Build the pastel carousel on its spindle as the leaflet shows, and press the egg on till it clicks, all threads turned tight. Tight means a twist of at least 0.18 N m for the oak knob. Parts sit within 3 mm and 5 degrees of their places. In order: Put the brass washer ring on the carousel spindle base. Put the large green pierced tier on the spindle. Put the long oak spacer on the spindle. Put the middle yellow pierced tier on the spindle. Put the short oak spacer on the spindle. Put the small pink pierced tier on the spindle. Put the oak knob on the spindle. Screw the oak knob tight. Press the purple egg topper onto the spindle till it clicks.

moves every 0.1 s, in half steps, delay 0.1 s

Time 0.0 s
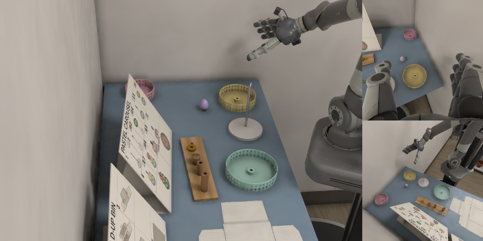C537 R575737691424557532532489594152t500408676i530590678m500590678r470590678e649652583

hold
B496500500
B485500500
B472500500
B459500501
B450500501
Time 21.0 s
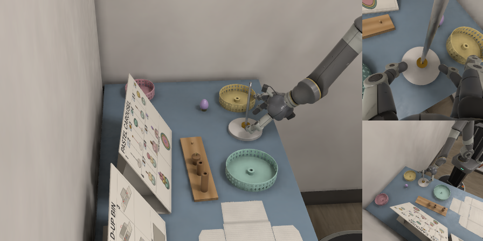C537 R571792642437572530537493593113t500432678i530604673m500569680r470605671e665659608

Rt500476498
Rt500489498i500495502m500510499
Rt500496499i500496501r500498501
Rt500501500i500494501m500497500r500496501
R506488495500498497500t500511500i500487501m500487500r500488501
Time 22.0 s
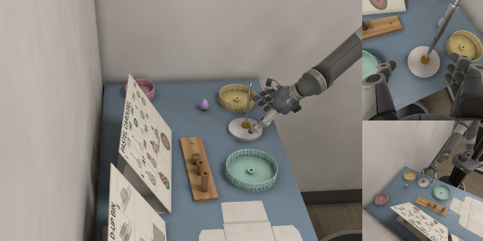C537 R575780634440576526530491595125t500422676i530572678m500571678r470571678e676653592

R504476472501494492500t500507499i500488500m500488500r500487500
R503476470500494493500t500508500i500488500m500488500r500488500
R506476471500494493500t500508500i500488500m500488500r500488500
R502472463502490489500t500509500i500488500m500488500r500488500
R502464443502486483500t500510500i500488500m500488500r500488500
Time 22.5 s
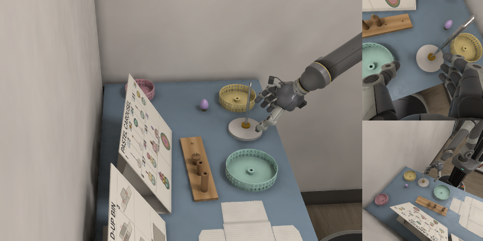C537 R576774625445580522522488597097t500433676i530554678m500553678r470553678e682651582

R503458428503482478500t500511500i500488500m500488500r500488500
R500462423505480476500t500511500i500488500m500488500r500488500
R496470425506480475500t500511500i500488500m500488500r500488500
R494474425506478475500t500511500i500488500m500488500r500488500
R494478425508478477500t500512500i500488500m500488500r500488500
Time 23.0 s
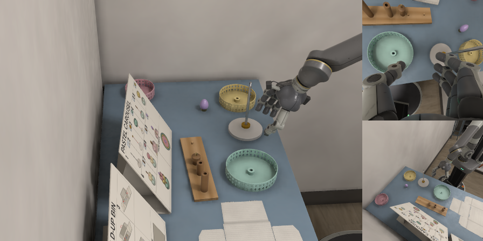C537 R577764605460589519501480598065t500448676i530536678m500535678r470535678e687651573

R494484422508478477500t500512500i500488500m500488500r500488500
R492490419510480477500t500512500i500494500m500495500r500495500
R488498414512480479500t500512500i500495500m500495500r500495500
R488508411512480479500t500512500i500496500m500497500r500497500
R487522410513480480500t500512500m500497500r500497500e433508528
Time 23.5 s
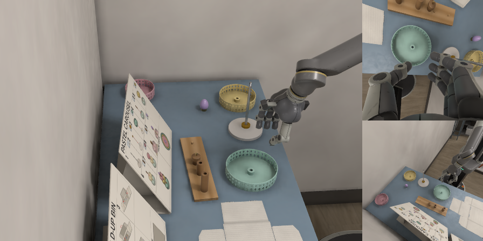C537 R575762582475594522477472593037t500464676i530525678m500525678r470525678e679651578

R487538412512480483500t500502500i500499500m500499500r500499500e421514524
R489562416512480483500t500503499i500497500m500497500r500497500
R490576440510486487500t500506500i500499500m500499500r500499500
R495578466508490491500t500505500
R498568484505490494500t500505500
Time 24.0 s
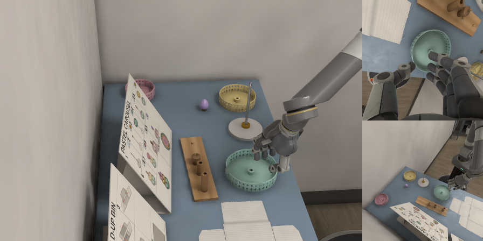C537 R573779565484594530459466585026t500472676i530522678m500522678r470522678e655657583

R501552494t500502500i500499500m500499500r500499500
R502532499t500502500i500501500m500501500r500501500
R503512500
Ri500501500m500501500r500501500
hold
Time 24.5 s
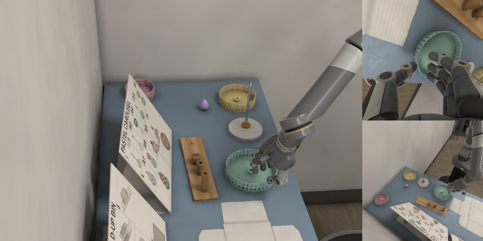C537 R573787564484594530457466584024t500475676i530523678m500523678r470523678e649660583

hold
R500516500
R502534499
R502542499
R502540499
R500536500
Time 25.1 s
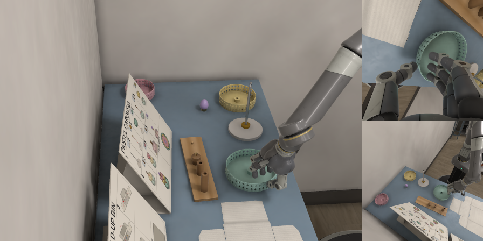C537 R573794564485594530457466584024t500475676i530523678m500523678r470523678e644663583

R500530500
R500516500
R503504500
hold
R500500500t500504500i500496500m500496500r500496500
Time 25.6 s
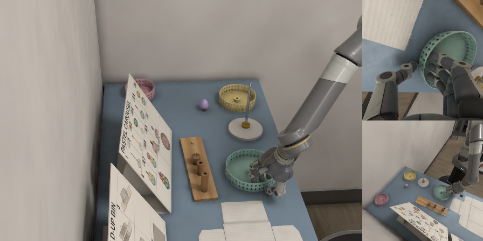C537 R573799564484594530457466584024t500475676i530523678m500523678r470523678e641664583

Rt500505500i500495500m500495500r500495500
Rt500505500i500495500m500495500r500495500
Rt500505500i500495500m500495500r500495500
Rt500505500i500495500m500495500r500495500
Rt500505500i500499500m500495500r500495500
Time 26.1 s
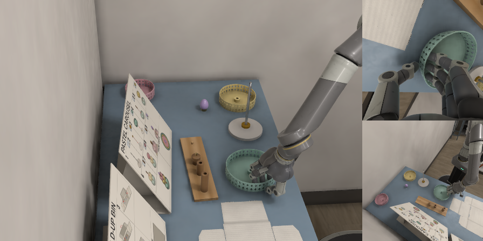C537 R573799564484594530457466584013t500481676i530517678m500517678r470517678e641664583

Rt500505500m500495500r500495500
Rt500505500m500495500r500498500
Rt500499500m500495500r500500499
Rt500501499i500499499m500499499r500498499
Rt500510496i500493498m500496498r500492498
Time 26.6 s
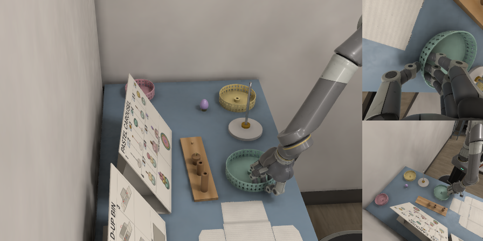C537 R573799564484594530457466584002t500484676i530517678m500510678r470515678e641664583

Rt500520491i500489496m500492496r500487496
R500498500t500526487i500486495m500488495r500484494
R500486500m500489495
R500472500501500502500i500486495m500489495r500484493
R502460499507500502500t500522489i500487495m500490496r500485494
R502454499512500506500t500518492i500489496m500492497r500487495
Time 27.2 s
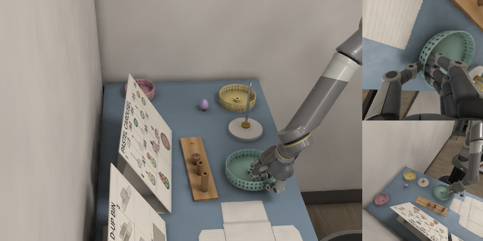C537 R573795564484594531457465583000t500487675i530515678m500508677r470513679e645662582

R500456497513500508500t500520490i500488495m500491496r500486494
R500464500512502506500t500523489i500486495m500489495r500484493
R500480500t500524487i500486494m500488494r500483492
R500494500504500502500
Rt500523488
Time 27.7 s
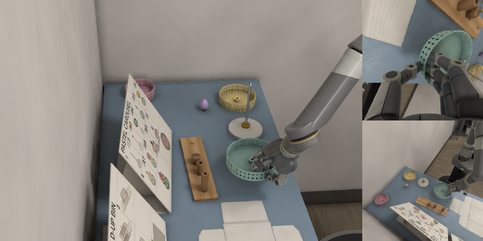C537 R573787563480590538459457581000t500487675i530515678m500508677r470514679e649660579

hold
R500496500
R501480502
R502462503503498500500
R502438509
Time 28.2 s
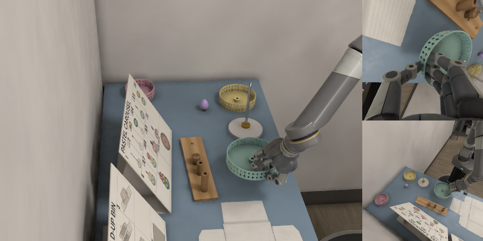C537 R573784564480590539459456580000t500487675i530515678m500508677r470514679e652659579

R501420514500498500500
R502410526500494500500
R506408538502494499500
R504410549502494499500
R503414558500494500500
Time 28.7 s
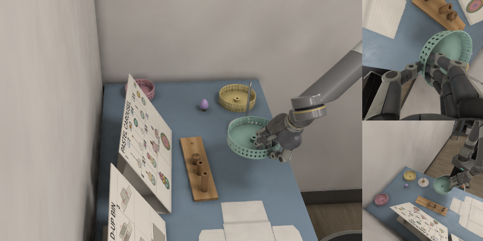C537 R574761571478590537455457578000t500487675i530515678m500508677r470514679e672652577

R506422568501492502500
R506428575503492500500
R507436580502492499500
R506444585502492499500
R508450591503492500500
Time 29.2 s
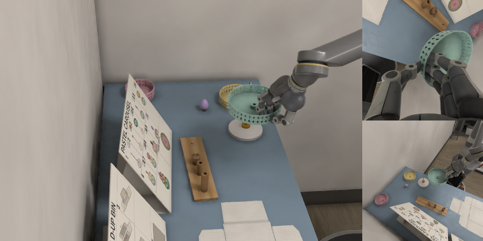C537 R575742591476591535449458575000t500487675i530515678m500508677r470514679e688651574

R508458594501494502500
R508466597500494500500
R509476598502494499500
R508492591503496500500
R506506578
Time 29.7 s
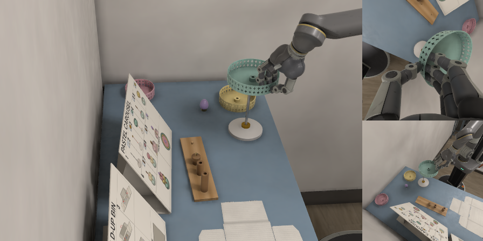C537 R578733617474591533444458571000t500487675i530515678m500508677r470514679e690651575

R506522551501498502500
R504534525
R502536506
R500530500
R500516500i500486494r500482492
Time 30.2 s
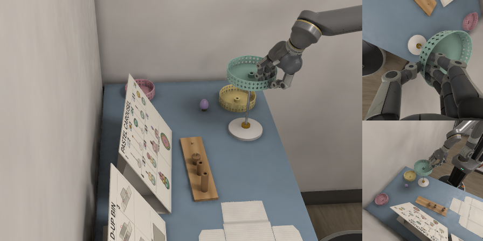C537 R578740627473591532443458571000t500487675i530515678m500508677r470514679e687651577

R502504499
hold
hold
R500502500
R502506499503500500500
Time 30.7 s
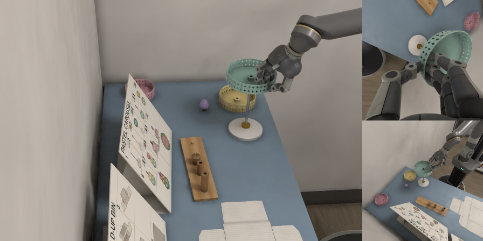C537 R578742627473591533443458570000t500487675i530515678m500508677r470514679e687651577

R502512499
R502514499501500502500
R502516499
R500516500
R500518500
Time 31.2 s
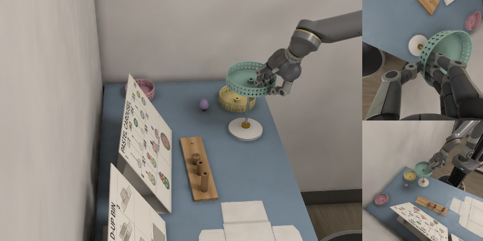C537 R579746627473590533443457570000t500487675i530515678m500508677r470514679e686651577

R500516500
R502508499
hold
hold
Rt500522489
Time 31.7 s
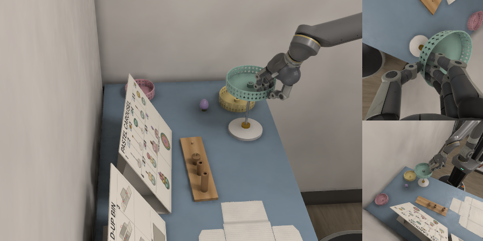C537 R579749627473590533443457570000t500487675i530515678m500508677r470514679e686651578

hold
R500500503500500500500
R498504504497500500500
R500516503
R500530500500500500500
R500548500
R500560500
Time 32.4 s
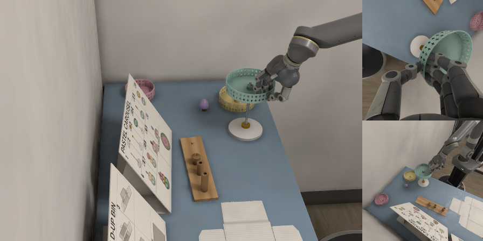C537 R578754627474591532443459571000t500487675i530515678m500508677r470513679e682651580

R500568500
R500570500
R500570500
R500570500
R500570500
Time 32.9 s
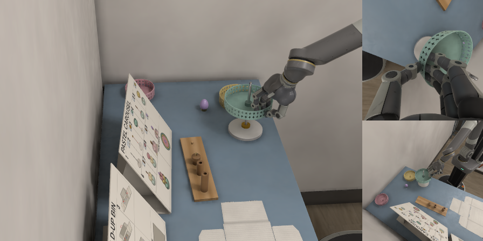C537 R578774627474591532443459571000t500487675i530515678m500508677r470513679e672653586

R500568500m500489495r500481491e459512528
R501558502
R501546502
R500532500
R500520500
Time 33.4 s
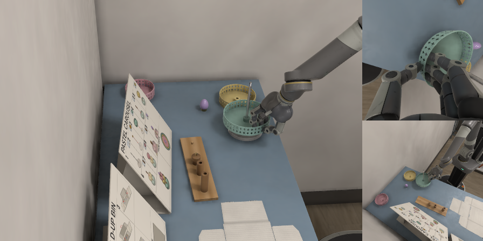C537 R578790627474591532443459571000t500487675i530515678m500508677r470513679e662656591

R500508500
hold
hold
R501500502500500500500t500511495i500493497m500494497r500490496
Rt500500499i500499500m500499500r500499500
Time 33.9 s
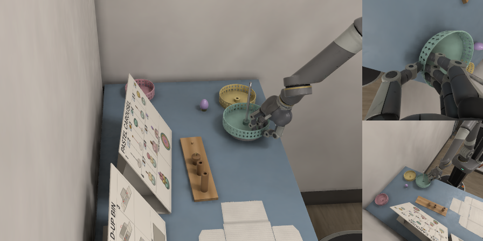C537 R578792627474591531443459571000t500487675i530515678m500508677r470513679e661656592

Rt500499500i500502500m500502500r500501500
Rt500498500i500503500m500503500r500503500
Rt500497500i500504500m500504500r500504500
Rt500492500i500508500m500511500r500508499
Rt500490500m500511501
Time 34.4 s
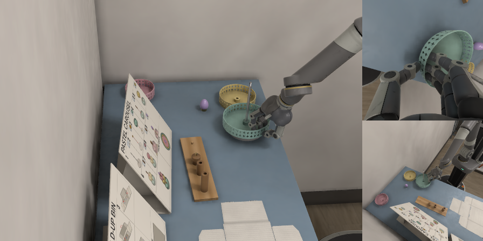C537 R578792627474591532443459571007t500482675i530519678m500513677r470518679e662656591

Ri500503500
Rt500496501r500502500
Rm500502500
R500490500
R500472500
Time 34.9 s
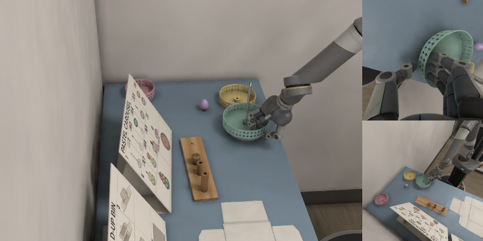C537 R578792627474591532443459571023t500475676i530522678m500522678r470523678e662656591

R499454498
R498444497
R489444486494500502500t500494500i500506500m500506500r500506500
R474448465488502504500
R458456444485504506500r500505500
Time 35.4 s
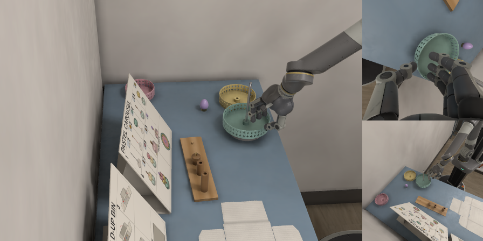C537 R576777623472592528444461573031t500472676i530526678m500526678r470527678e671653587

R446466428482506509500
R440472420477506512500m500501500
R441478422472506516500
R444484425472506519500
R446488428472508519500
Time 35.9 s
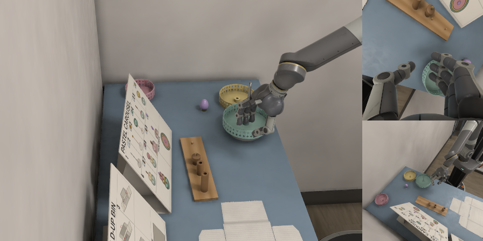C537 R560770601462592510453472584035t500469676i530528678m500528678r470529678e669653587

R447492430471508522500
R447492430472506523500
R446496428472508523500
R441500424472508523500
R437506420477506522500
